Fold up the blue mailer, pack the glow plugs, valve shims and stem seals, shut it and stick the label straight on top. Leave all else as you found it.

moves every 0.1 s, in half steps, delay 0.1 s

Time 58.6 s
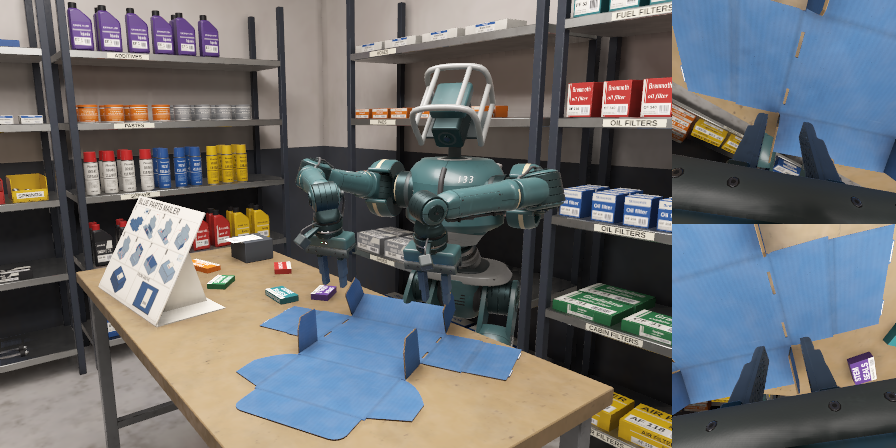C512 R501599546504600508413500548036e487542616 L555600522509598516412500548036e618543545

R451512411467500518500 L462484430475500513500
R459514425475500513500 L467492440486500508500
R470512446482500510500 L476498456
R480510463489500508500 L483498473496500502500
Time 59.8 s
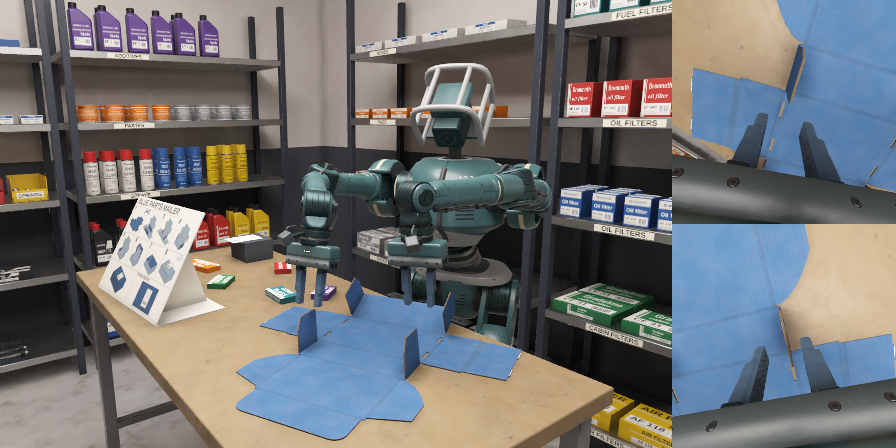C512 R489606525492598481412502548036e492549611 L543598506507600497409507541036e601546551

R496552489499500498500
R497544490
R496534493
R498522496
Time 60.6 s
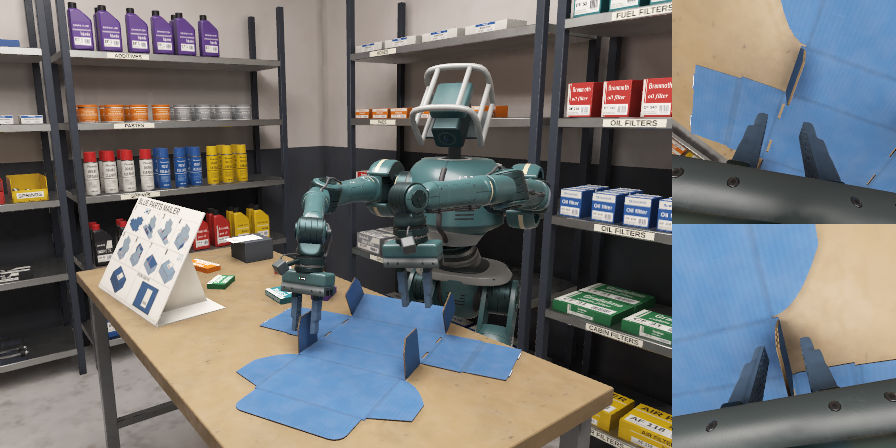C512 R487618522493598480412504548036e494556608 L543598506508600496409509540036e600546551

R500500500500500500464
hold
hold
hold
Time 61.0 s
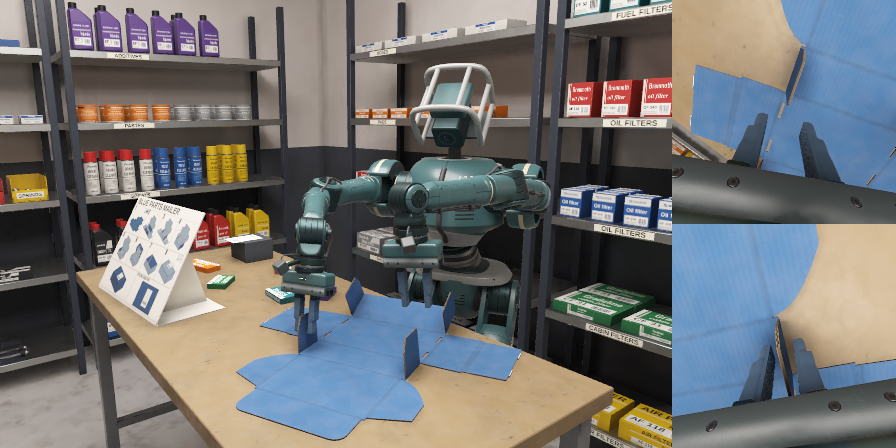C512 R487618522493598480412503548013e494556608 L543598506508600496409508540036e600546551

hold
hold
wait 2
R500498500
R500496500495500503500
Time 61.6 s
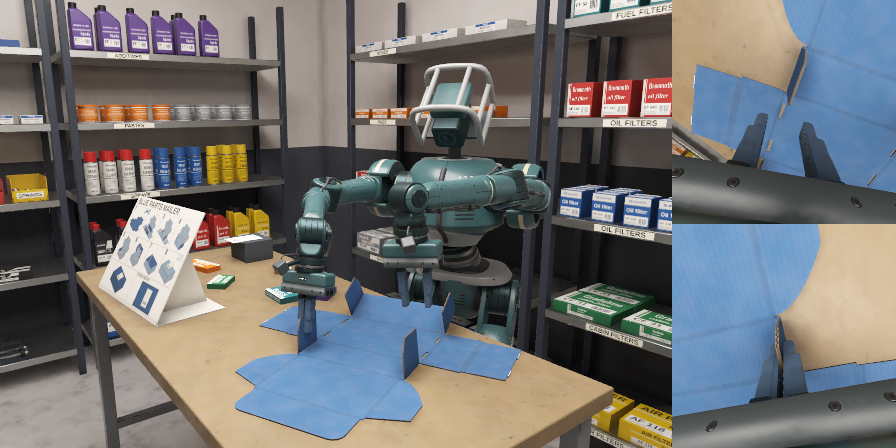C512 R487618522493598480412503548002e494556608 L543598506508600496409508540036e600546551

R502492504487500509500
R504490507478500514500
R505488509475500516500
R506488511473500517500
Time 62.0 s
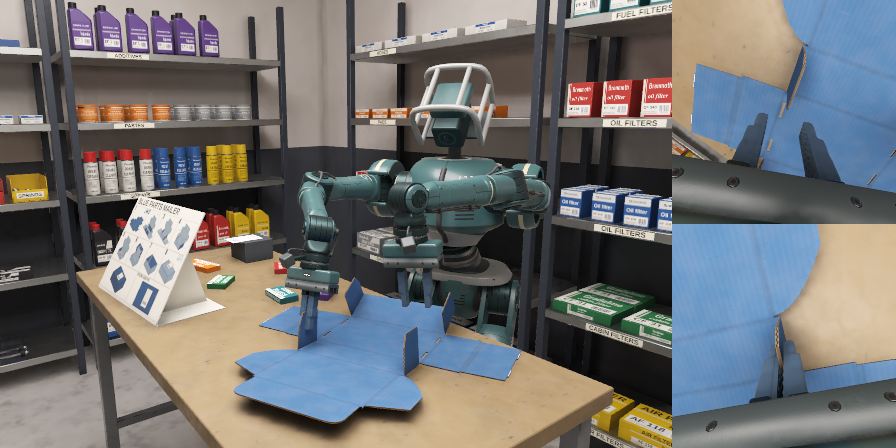C512 R488616524484593467412502548002e486551615 L543598506508600496409508540036e600546551

R508488511472500520500
R508490511471500518500
R508492511471500518500e485474522
R507494512471500518500e488476520
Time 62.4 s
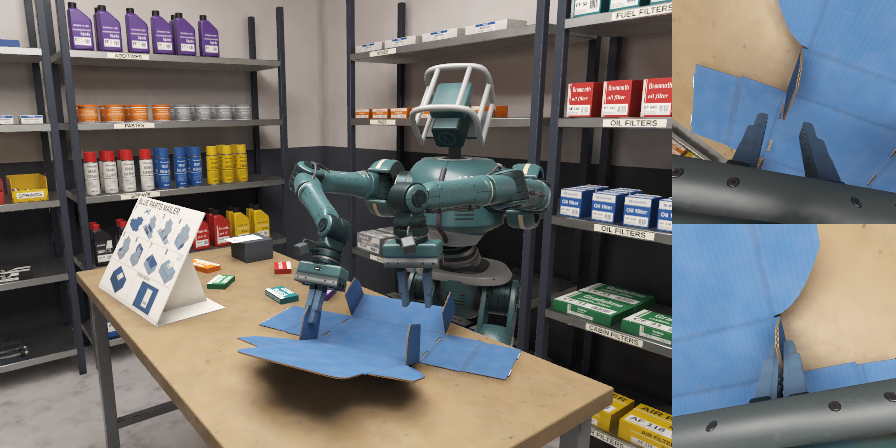C512 R490614526473582450412500548002e481545622 L543598506508600496409508540036e600546551

R507494512471500518500
R507494512470500516500
R507494512470500516500 L500502500
R508496514470500516500 L502512499
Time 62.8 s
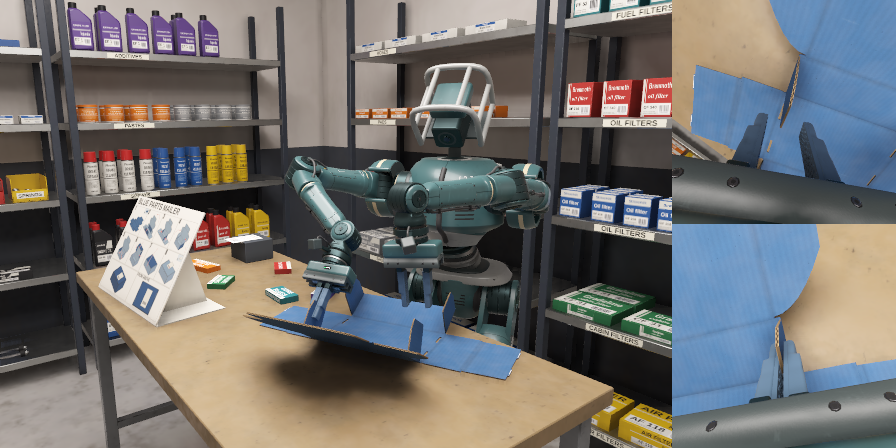C512 R491613529464567435412500548002e478544625 L543598506508600496409508540036e600546551

R508496514470500516500 L502528499
R506498511474500514500 L504544498
R504498507481500511500e497516499 L504554498
R502500504489500506500 L505552497
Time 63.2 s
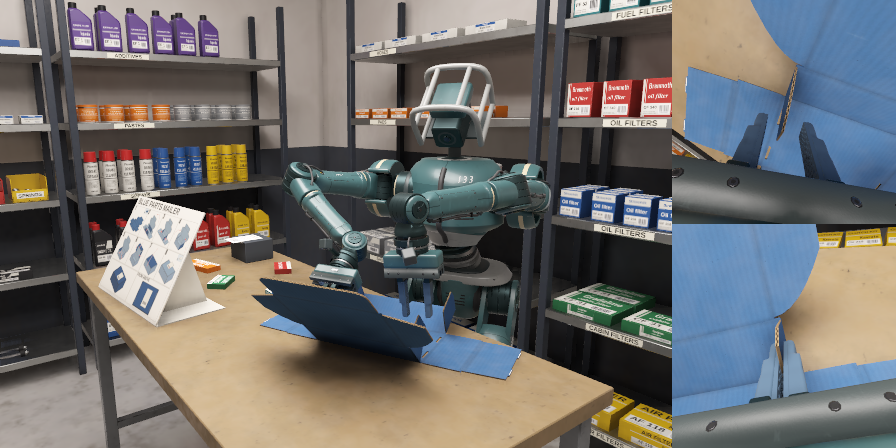C512 R493612532459551424412500548002e476548627 L544606506508600496409509540036e602549550

L504544498
L502532499
L502522499
L502512499
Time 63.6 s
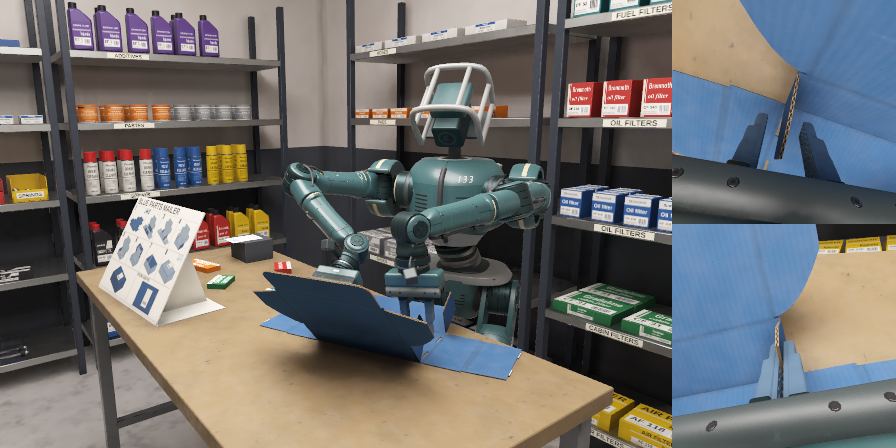C512 R493612532459550424412500548002e476548627 L545613505508600496409508540036e602553549

hold
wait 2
L498498501500502500464
hold
L500500500502506504500
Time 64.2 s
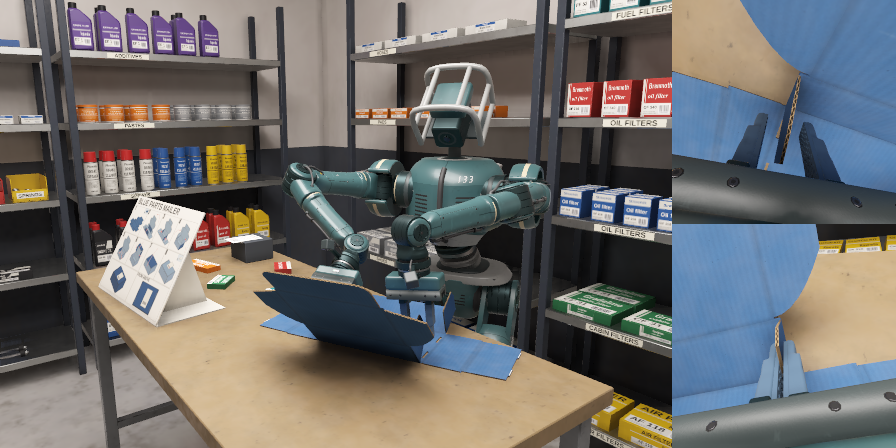C512 R493612532458550424412500548002e476548627 L544614505508600496409508541031e603553549

L504500498504508507500
L504500498504506507500
hold
hold
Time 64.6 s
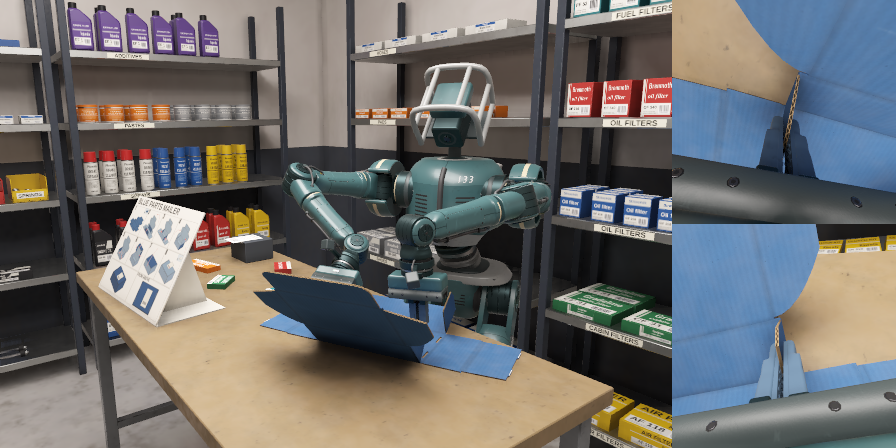C512 R493612532459550424412500548002e476548627 L545614505503600498410504544003e605553547

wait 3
L502502499
hold
hold
R500498500498500501534 L506502499501506502500
R501496502 L506502499503510505500
